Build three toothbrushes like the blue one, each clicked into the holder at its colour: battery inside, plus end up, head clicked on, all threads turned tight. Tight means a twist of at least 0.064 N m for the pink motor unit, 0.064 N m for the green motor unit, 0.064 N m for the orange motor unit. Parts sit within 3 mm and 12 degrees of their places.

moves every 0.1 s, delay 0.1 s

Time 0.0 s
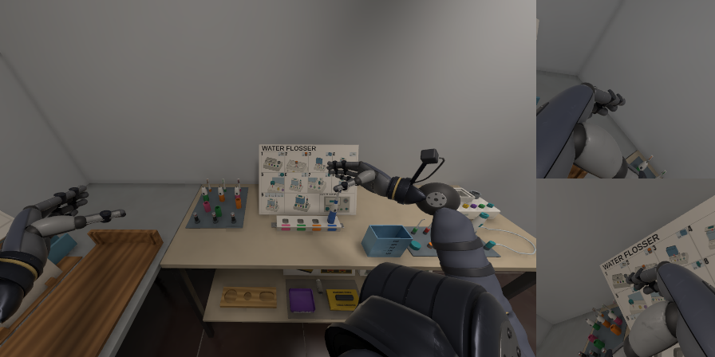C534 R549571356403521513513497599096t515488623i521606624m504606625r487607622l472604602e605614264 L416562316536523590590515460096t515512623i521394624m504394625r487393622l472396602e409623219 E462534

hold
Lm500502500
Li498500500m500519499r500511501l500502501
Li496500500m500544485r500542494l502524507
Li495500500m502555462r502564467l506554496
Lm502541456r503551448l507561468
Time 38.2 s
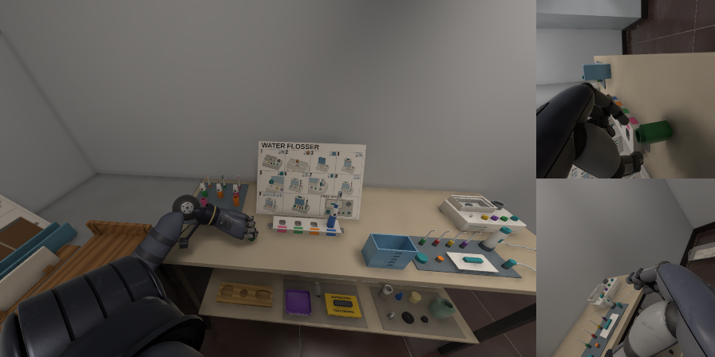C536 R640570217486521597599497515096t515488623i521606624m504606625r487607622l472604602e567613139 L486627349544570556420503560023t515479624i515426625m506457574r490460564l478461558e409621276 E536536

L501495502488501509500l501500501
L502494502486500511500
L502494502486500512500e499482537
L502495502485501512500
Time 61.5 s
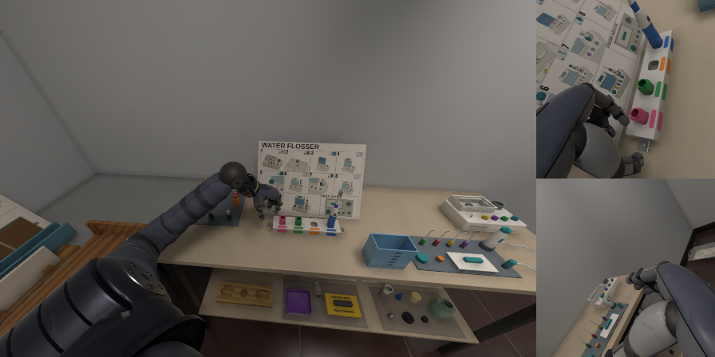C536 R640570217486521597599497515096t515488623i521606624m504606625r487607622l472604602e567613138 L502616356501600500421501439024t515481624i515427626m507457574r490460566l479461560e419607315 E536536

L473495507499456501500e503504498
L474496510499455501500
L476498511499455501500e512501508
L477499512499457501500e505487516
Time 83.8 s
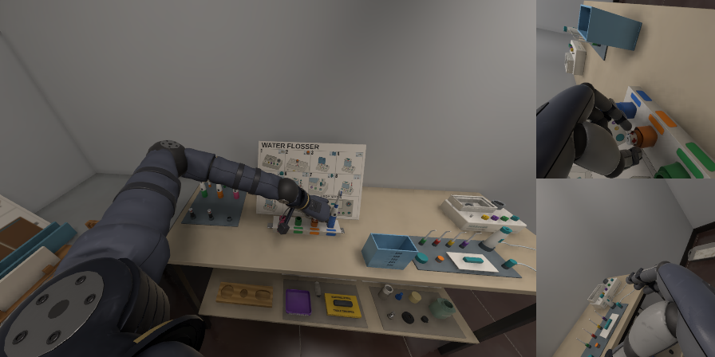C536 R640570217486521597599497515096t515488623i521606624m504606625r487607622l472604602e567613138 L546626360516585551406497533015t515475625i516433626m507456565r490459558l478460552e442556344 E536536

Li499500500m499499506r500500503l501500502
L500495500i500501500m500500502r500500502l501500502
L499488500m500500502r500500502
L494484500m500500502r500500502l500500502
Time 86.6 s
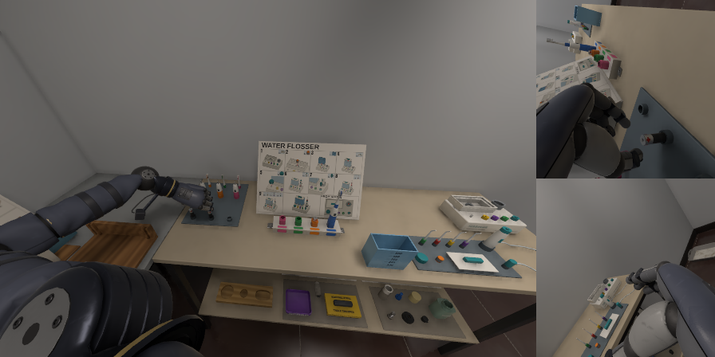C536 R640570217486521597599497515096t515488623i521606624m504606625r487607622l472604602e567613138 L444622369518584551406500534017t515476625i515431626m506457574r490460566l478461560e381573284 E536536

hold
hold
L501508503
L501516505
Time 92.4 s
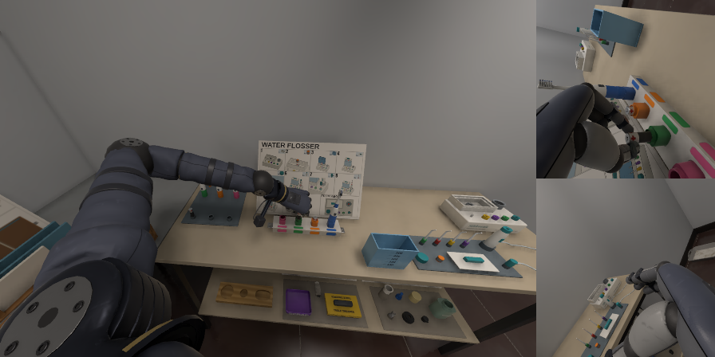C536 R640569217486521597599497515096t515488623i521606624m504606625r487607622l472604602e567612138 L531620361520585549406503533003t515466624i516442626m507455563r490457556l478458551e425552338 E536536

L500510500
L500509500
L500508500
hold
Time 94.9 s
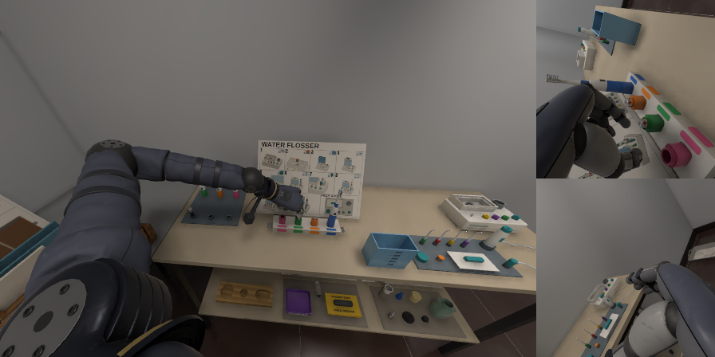C536 R640569217486521597599497515096t515488623i521606624m504606625r487607622l472604602e567612138 L521617362520585549406503533017t515475624i515431626m507457574r490460565l479460559e415552332 E536536

L447492504501501501500
L447493504
L446495504
L446497504
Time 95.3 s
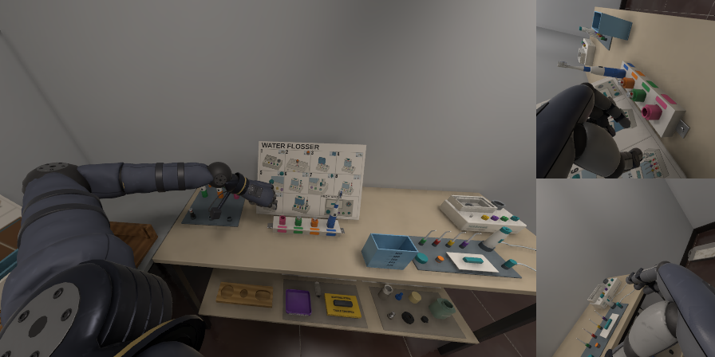C536 R640570217486521597599497515096t515488623i521606624m504606625r487607622l472604602e567613138 L498614363520584550406503533017t515475624i515431626m507457574r490460566l478461560e397558316 E536536

L446498505501500501500e477521460
L446499505e481519462
L446501505e485518464
L445502505500500502500
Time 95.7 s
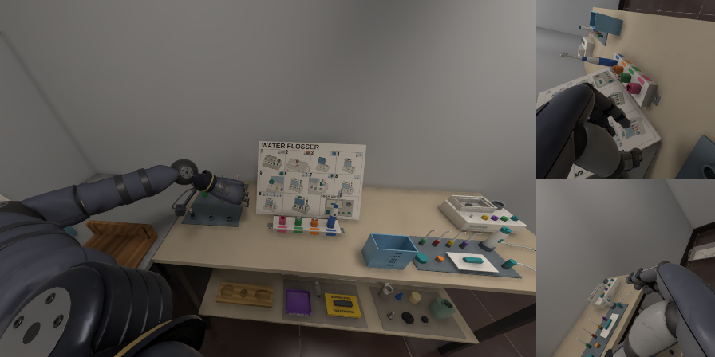C536 R640570217486521597599497515096t515488623i521606624m504606625r487607622l472604602e567613138 L474612365520584551406502534017t515475624i515431626m507457574r490460566l478461560e385566298 E536536

L446502505
L445505505
L446507506
L450508506501500501500e498510485
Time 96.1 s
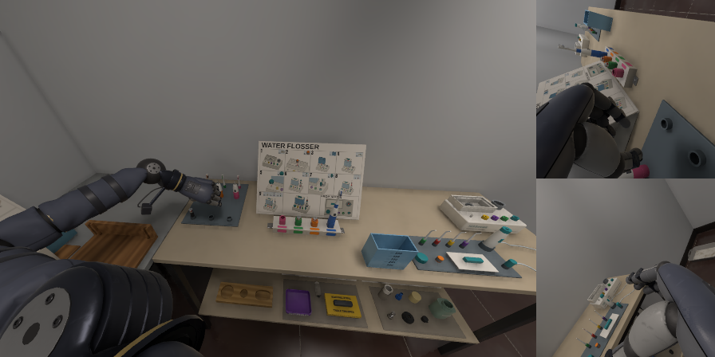C536 R640570217486521597599497515096t515488623i521606624m504606625r487607622l472604602e567613138 L450614367519584551406501534017t515475624i515431626m507457574r490460566l478461560e381572285 E536536

L456509505e499509488
L464510504e500505494
L472511504e500502497
L483512504e500501499
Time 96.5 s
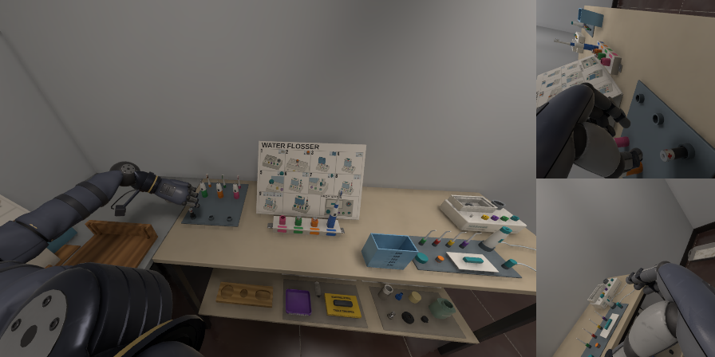C536 R640570217486521597599497515096t515488623i521606624m504606625r487607622l472604602e567613138 L430618369519583552406500534017t515475624i515431626m507457574r490460566l478461560e381576279 E536536

L492511503e501503502
L497506502e501502502
L499502501e500499500
hold
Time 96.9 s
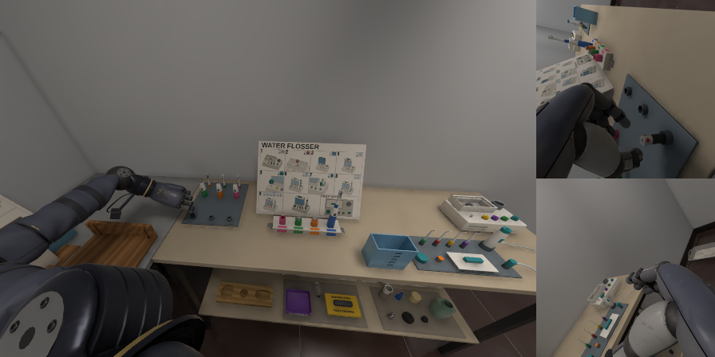C536 R640570217486521597599497515096t515488623i521606624m504606625r487607622l472604602e567613138 L425622370519584552406500534017t515475624i515431626m507457574r490460566l478461560e381577280 E536536

hold
L501508503
L501516505
L501515505
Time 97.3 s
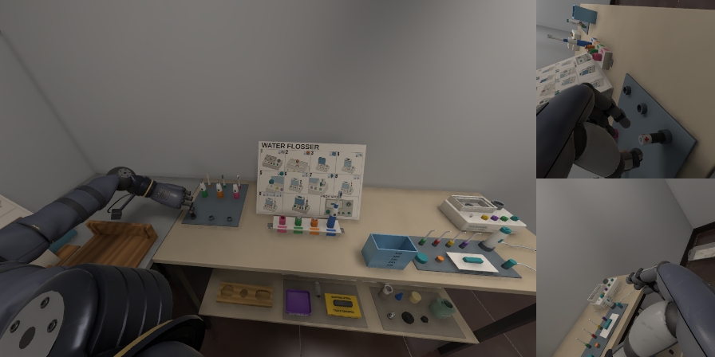C536 R640570217486521597599497515096t515488623i521606624m504606625r487607622l472604602e567613138 L425625371519584552406500534017t515475624i515431626m507457574r490460566l478461560e381577281 E536536

L501510504
L501505501
hold
hold
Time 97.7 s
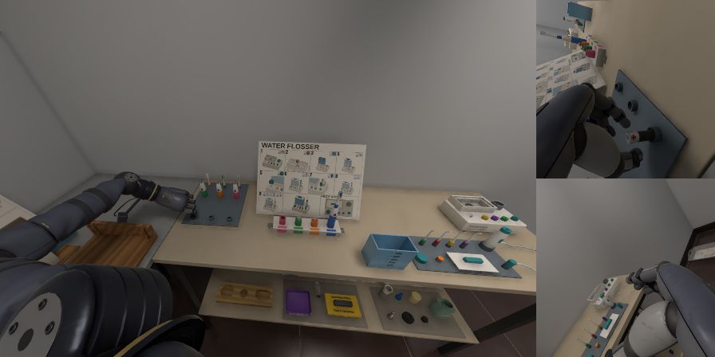C536 R640570217486521597599497515096t515488623i521606624m504606625r487607622l472604602e567613138 L425629372519584552406500534017t515475624i515431626m507457574r490460566l478461560e382577282 E536536

L500500500
Lt500496500i500506500
Lt500495500i500507500
Lt500495500i500507500
Lt500495500i501507500
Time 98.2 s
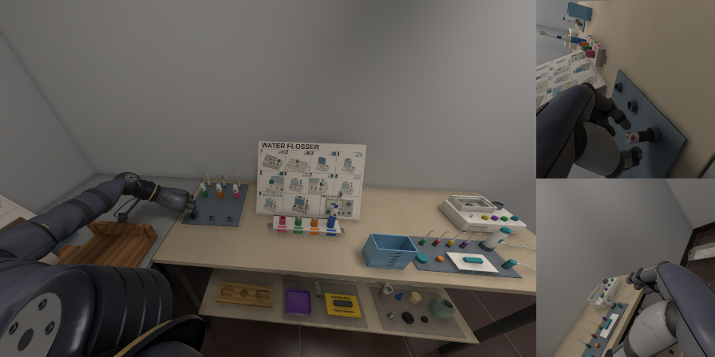C536 R640570217486521597599497515096t515488623i521606624m504606625r487607622l472604602e567613138 L425629372519584552406500534010t515472624i515436626m507457574r490460566l478461560e382577282 E536536

Lt500496500i501507500
Lt500496500i501507500
Lt500498500
Lt500496499i501506498m500500499r500500499
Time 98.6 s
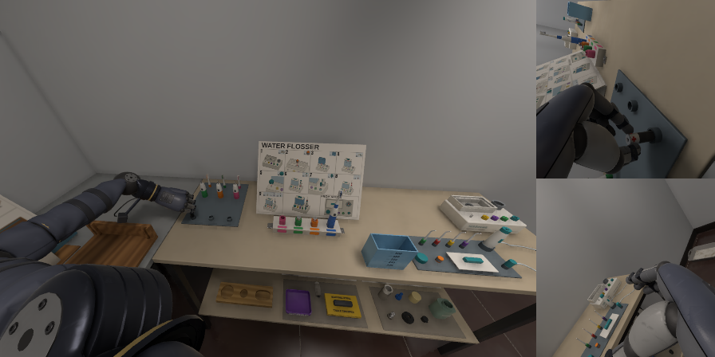C536 R640570217486521597599497515096t515488623i521606624m504606625r487607622l472604602e567613138 L425629372519584552406500534004t515468625i516442627m507457574r490460566l478461560e382577282 E536536

Lt500491497i501510496m500500497r500500497l501499498
Ll501499497
Lt501489497i502511497m500500497r500500497
L500494500m500500497r500500497l501500498
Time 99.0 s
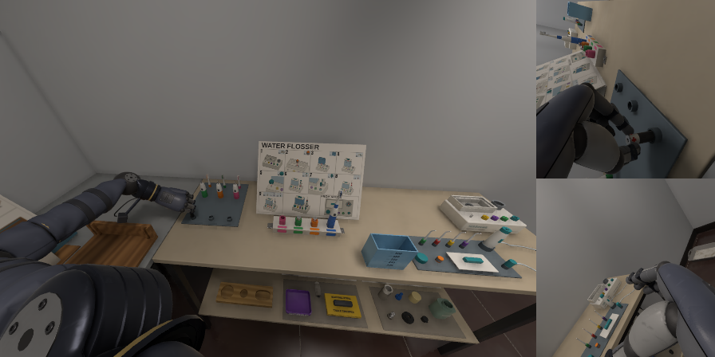C536 R640570217486521597599497515096t515488623i521606624m504606625r487607622l472604602e567613138 L425629372519584552406500534003t515468624i516443626m507457572r490460564l479460558e382577282 E536536

L501488500m500500497r500500497l501500498
L505484499i501511496m500500497r500500497l500500498
L512482498
L522480498m500500497r500499497l500500498
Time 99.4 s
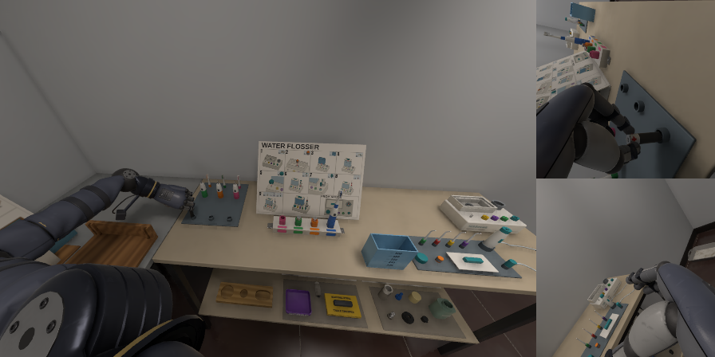C536 R640570217486521597599497515096t515488623i521606624m504606625r487607622l472604602e567613138 L426624372519584552406500534002t515467624i517443627m507457568r490460561l479460555e381576282 E536536

L532479497
L540481496m500500497r500499497l500499498
L546483495e502495511
L548485494e503495514
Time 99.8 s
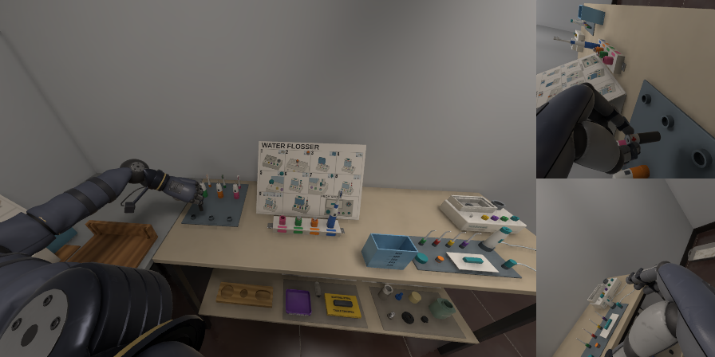C536 R640570217486521597599497515096t515488623i521606624m504606625r487607622l472604602e567613138 L440616371518584552406500534003t515467624i516443626m507456565r490459558l479460553e381573284 E536536

L549488494m500499498r500499499l500499499e504491518
L549491494e506488522
L549492494500500500500e509488526
L549493494
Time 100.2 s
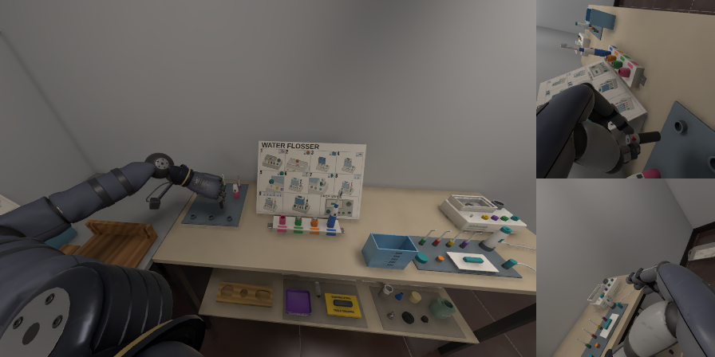C536 R640570217486521597599497515096t515488623i521606624m504606625r487607622l472604602e567612138 L461610368518584552406500534003t515467624i516443626m507456563r490458556l478459551e383569292 E536536

L550495494
L550497494
L550498494
L550500495
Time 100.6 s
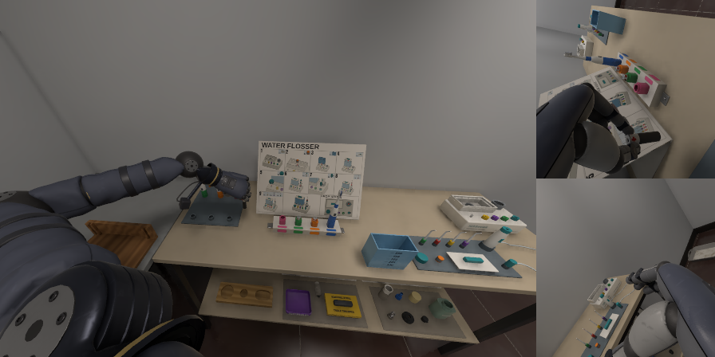C536 R640570217486521597599497515096t515488623i521606624m504606625r487607622l472604602e567612138 L483608366518584552406499534003t515467624i516443626m507455563r490458556l478458551e389562306 E536536

L548502495
L544505495
L538507495e529487527
L530509496
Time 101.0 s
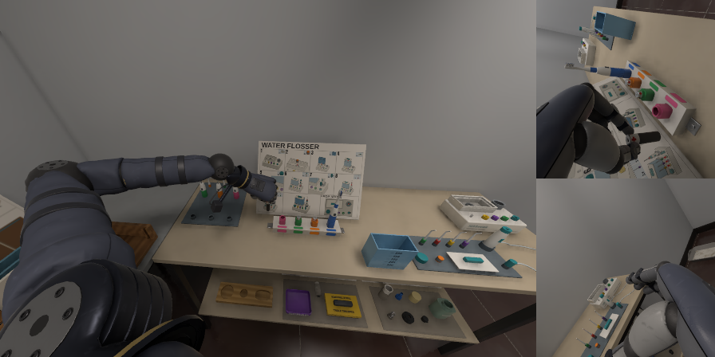C536 R640570217486521597599497515096t515488623i521606624m504606625r487607622l472604602e567612138 L505609363518584551406499534003t515467624i516443626m507455563r490458556l478458551e401556321 E536536

L522510497
L513511498
L506510499
L501506499
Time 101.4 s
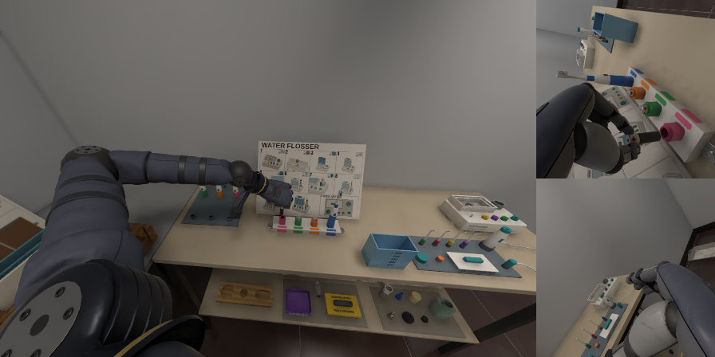C536 R640570217486521597599497515096t515488623i521606624m504606625r487607622l472604602e567612138 L515613362518584552406500534003t515467624i516443626m507455563r490458556l478458551e410553329 E536536

L500502500
hold
hold
L500501500499500501500
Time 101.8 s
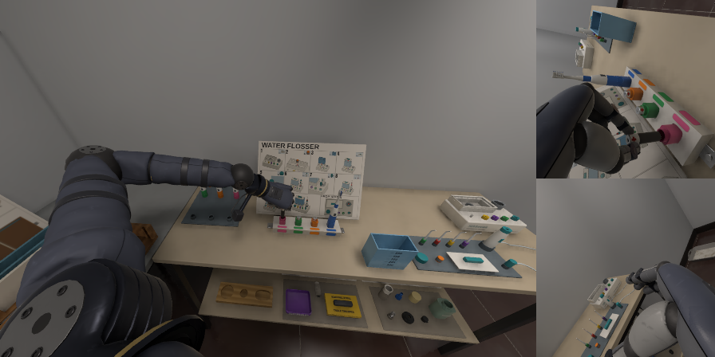C536 R640570217486521597599497515096t515488623i521606624m504606625r487607622l472604602e567612138 L516615362518584552406500534003t515467624i516443626m507455563r490458556l478458551e411553329 E536536

L501502500499500502500
L501502500
L501503500
L500504500
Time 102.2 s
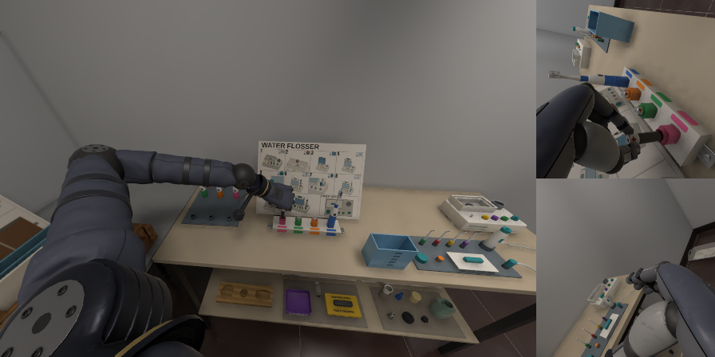C536 R640570217486521597599497515096t515488623i521606624m504606625r487607622l472604602e567612138 L516616362517584551406498534003t515467624i516443626m507455563r490458556l478458551e412553330 E536536

L500505500
L500507500
L500509500
L499510500
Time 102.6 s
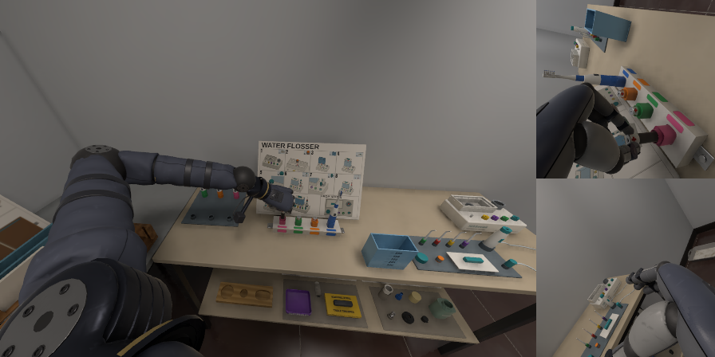C536 R640570217486521597599497515096t515488623i521606624m504606625r487607622l472604602e567612138 L516619362517584551406498534003t515467624i516443626m507455563r490458556l478458551e412553330 E536536

L500510500
L500510499
L500510499
L500509500
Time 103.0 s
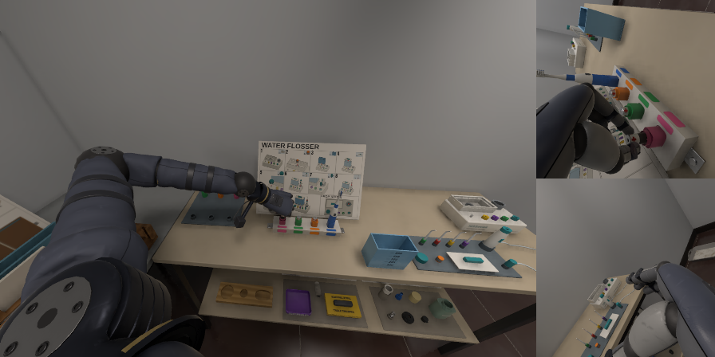C536 R640570217486521597599497515096t515488623i521606624m504606625r487607622l472604602e567612138 L516623362517584551406498534003t515467624i516443626m507455563r490458556l478458551e413554331 E536536

L500508500
hold
L500501500t500490497r499499499
hold
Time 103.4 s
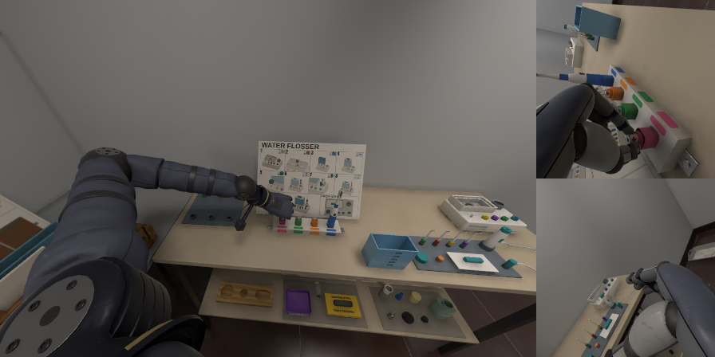C536 R640570217486521597599497515096t515488623i521606624m504606625r487607622l472604602e567612138 L516626362517584551406498534003t515467624i516443626m507455563r490458556l478458551e414555332 E536536

hold
Lt500495499i501506498
Lt501500500i500501500r501500500
Lt501502500i500499500
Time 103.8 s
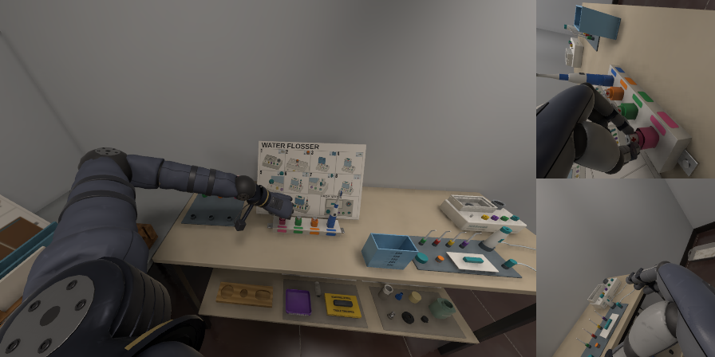C536 R640570217486521597599497515096t515488623i521606624m504606625r487607622l472604602e567612138 L516626362517584551406498534004t515468624i516443626m507455563r490457556l478458551e414555332 E536536

Lt501503500i500497500
Lt500503500i500496500
Lt500507500i499489499m500500502r499501502l500501501
Lt499511500i499485499m500503504r500502506l500500503
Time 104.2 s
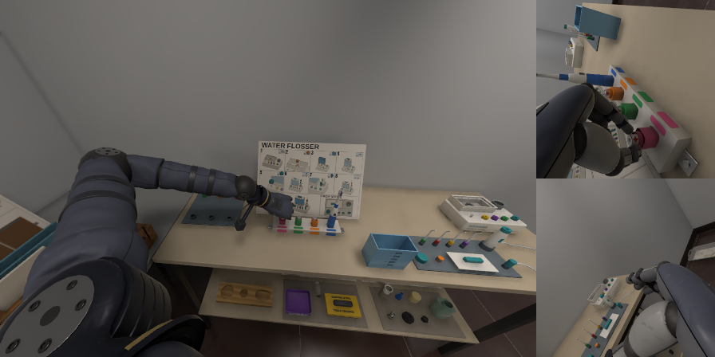C536 R640570217486521597599497515096t515488623i521606624m504606625r487607622l472604602e567612138 L516626362517584551406498534009t516471625i516440626m507455563r491457556l478458551e414555332 E536536

Lt499508500i499488499m500501507r500502506l500501503
Lt500503500i500494500m500500506r500503504l501503504
Li500499500m499499506r500500504l501502505
Lm499500505
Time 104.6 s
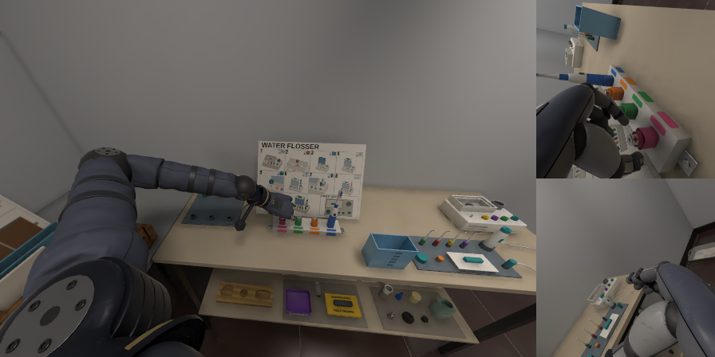C536 R640570217486521597599497515096t515488623i521606624m504606625r487607622l472604602e567612138 L516626362517584551406498534023t515480625i515427625m507457570r490461562l478461556e414555332 E536536

Lr500499503
L499495500l500500502
L499486501499499501500
L495479504498499501500
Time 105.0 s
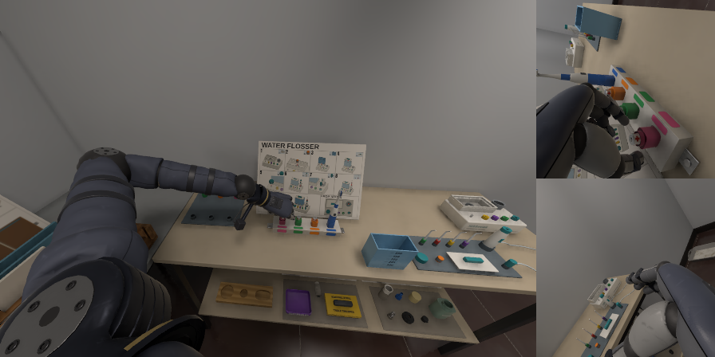C536 R640570217486521597599497515096t515488623i521606624m504606625r487607622l472604602e567612138 L516624362517585551406498534022t515479625i515426625m506457574r490460565l479461559e413555331 E536536

L489476510497500501500
L481476518494500502500
L473476525491500503500e490496492
L467477529489500504500e493495494
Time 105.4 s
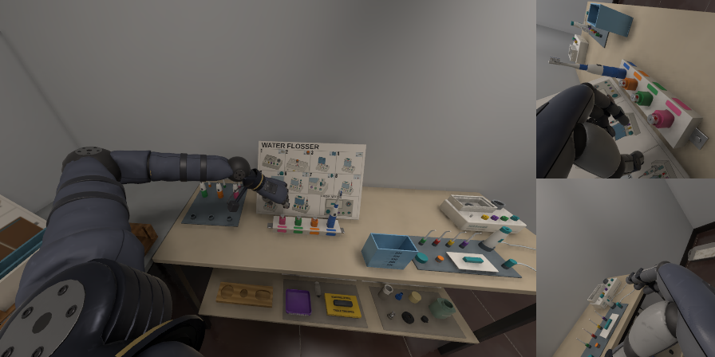C536 R640570217486521597599497515096t515488623i521606624m504606625r487607622l472604602e567613138 L507613369513589543406498533022t515479625i515426625m506457574r490460566l478461560e408553328 E536536

L464481532488500504500e497495497
L462485533487500504500
L462488534487500504500
L461492535487500505500
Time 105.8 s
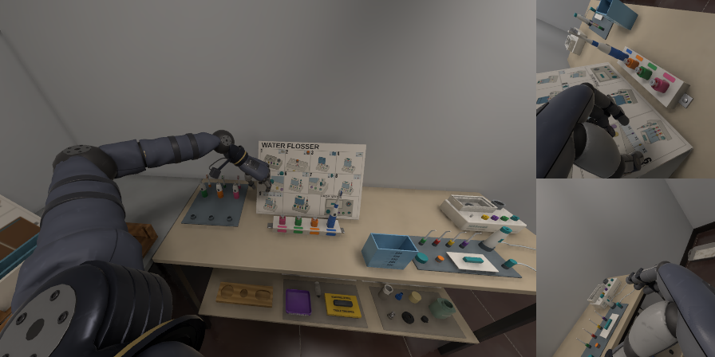C536 R640570217486521597599497515096t515488623i521606624m504606625r487607622l472604602e567613138 L493606381509596527406499534022t515479625i515426625m506457574r490460566l478461560e408551327 E536536

L461497535487500505500
L463500534488500504500
L465503531490500504500
L469507526492499504500e528499515
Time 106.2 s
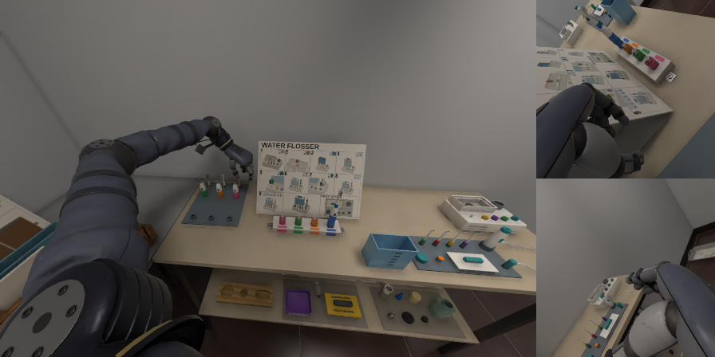C536 R640570217486521597599497515096t515488623i521606624m504606625r487607622l472604602e567612138 L474605397503600507406501534022t515479625i515426625m506457574r490460566l478461560e419551334 E536536

L476511521494499503500
L483512515496500502500
L490514509498500502500
L495511505
